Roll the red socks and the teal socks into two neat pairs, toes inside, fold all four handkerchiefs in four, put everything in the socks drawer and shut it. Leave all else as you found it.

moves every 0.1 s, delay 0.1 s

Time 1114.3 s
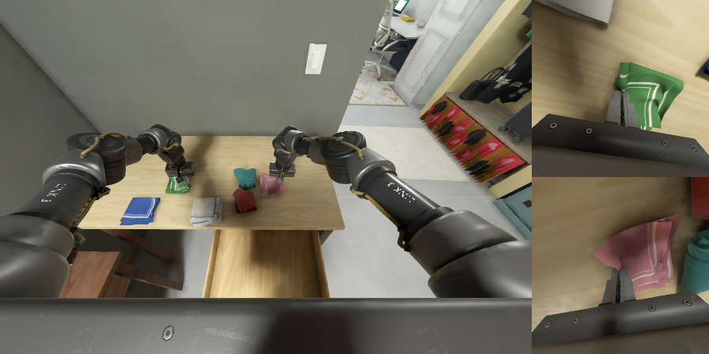C552 R515674378494599509400494500004e550575326 L404674379494600506401495488003e399573321 E500552

R497475498 L497475498e487478499
R497477498 L497476498
R499485499 L498485498
R500494499
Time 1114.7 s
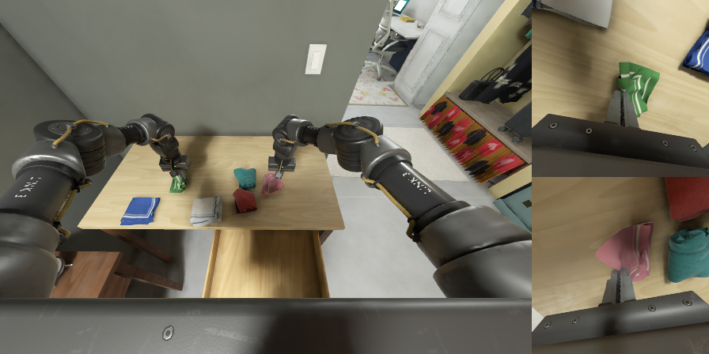C552 R514664378494599509400494500004e554569328 L402664378494600507401495488003e394565321 E500552

hold
hold
L500500500
hold
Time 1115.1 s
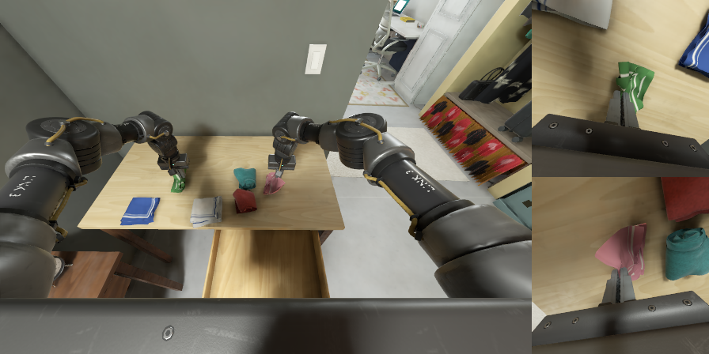C552 R514664377494599509400494500004e554568328 L402664378494600506401495488003e394565321 E500552

R500499499 L500498499
R500490496 L501488495
R501479492e517481503 L502477491
R502472488e519477505 L503471488
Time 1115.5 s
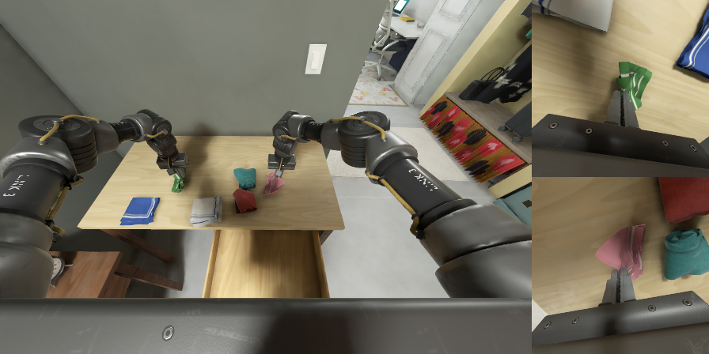C552 R514660375494599509400494500004e557565329 L403659376494600506401495488003e391562319 E500552

R503472487e519480503 L503470487
R502472488e517482502 L503470486
R502473488e515482502 L503471486
R503480483499500499500e513484501 L506479482500502499500
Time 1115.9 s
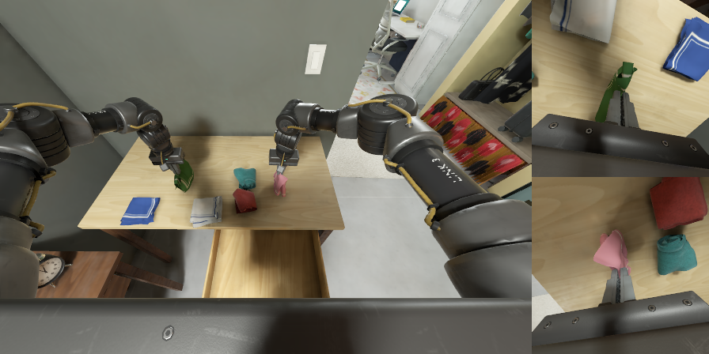C552 R515648371494599509400494500004e565557331 L404646371494600507401495488003e383553316 E500552

R504489476500500497500 L509488476501504497500
R504494472500500496500 L511493473501506496500
R503494472501500495500 L512494472501506496500
R504493473501500495500e502490501 L512495472501506496500
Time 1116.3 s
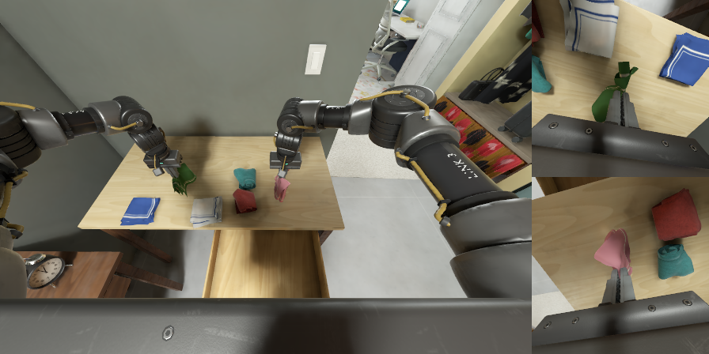C552 R517644360499599510400499500004e569554331 L408643360499600509400500495003e374551310 E500552

R504495473500500496500e500485500 L513495472502505496500
R503497471500500498500 L517497471
R501500470e502491499 L523500471501501499500
R501502471500500500500e501489500 L526502471
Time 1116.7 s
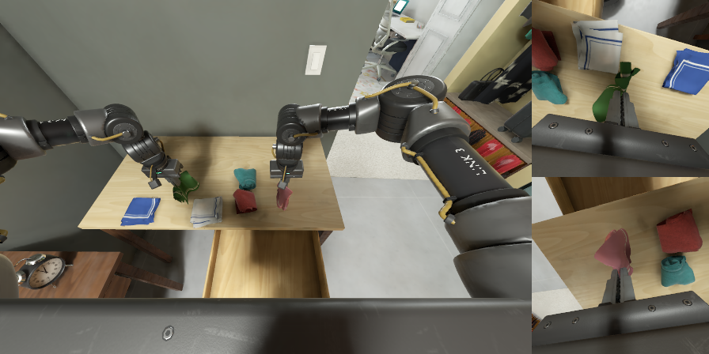C552 R518643348503599511400503500004e570549331 L415642348503599512400503500003e369551305 E500552

R501502471501500500500e501491500 L526501471500500501500
R500501471501500501500 L526501472501500501500
R500503471 L525503471
R500501472 L526501472501500500500e512500511
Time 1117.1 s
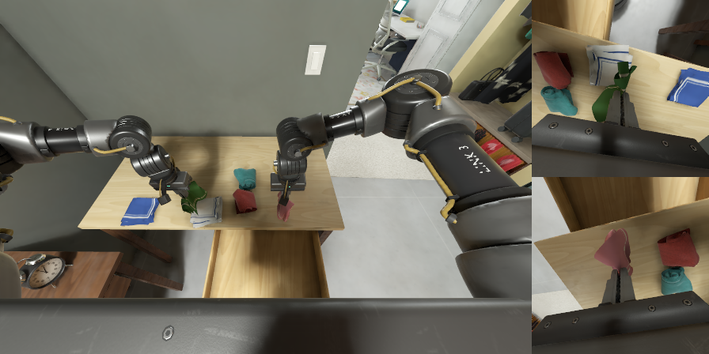C552 R518644336502599513400502500004e570548330 L426643336502599513400502500003e372553308 E500552

R500502471500500501500 L525502471e517494514
R500502471501500501500e492496500 L526502471e521493517
R500501471e487490500 L526501471501500501500e526497519
R500501471501500500500e486493500 L525502471e532494522
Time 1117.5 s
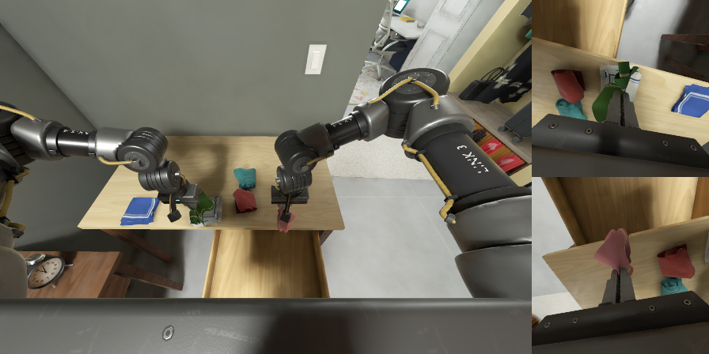C552 R518644324501599514400501500004e567546330 L437643324501599514400501500003e380550314 E500552

R500501471501500501500e487499500 L525502471e538491523
R500502471e487502500 L526501472500500501500
R501503472 L526502472e549497523
R501507476501500500500 L521508476501501500500e545500519
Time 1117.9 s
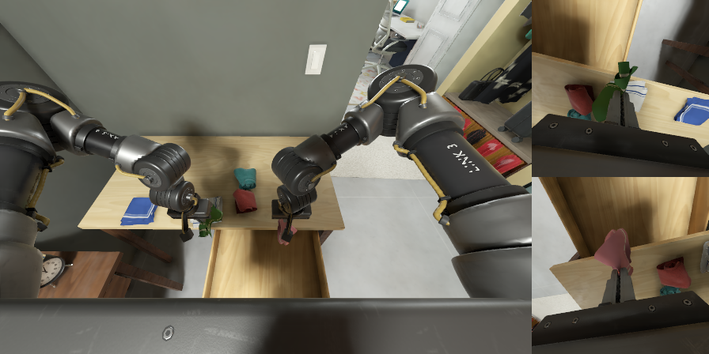C552 R518645313500599515400500500004e563546331 L446644313500599515400500500003e393548321 E500552

R500512482 L513513482e533507513
R499515486 L509517485500500500500
R499516487501500500500 L509518486
R500516487 L510518487501500500500
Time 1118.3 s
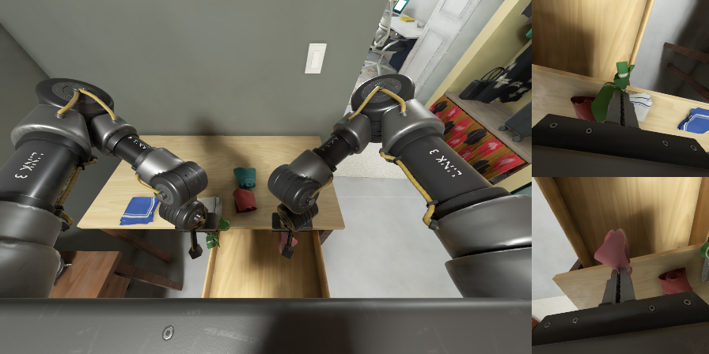C552 R518650305500599517400500500004e556552330 L453649305500599516400500500003e411552328 E500552

R501515486 L510517487
R500509490 L507510491
R500504496
hold
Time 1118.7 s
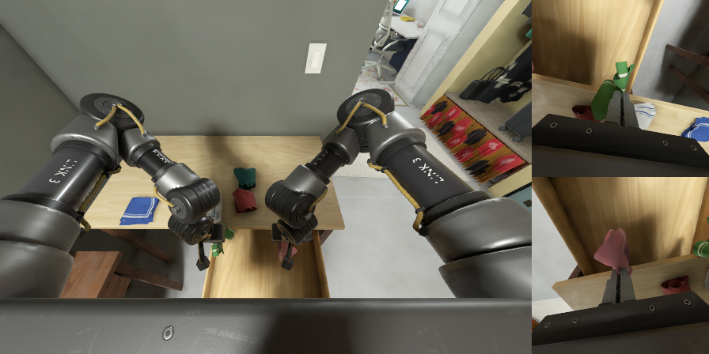C552 R518654301500599517400500500004e552557330 L455654301500599517400500500003e418558329 E500552

hold
hold
hold
hold
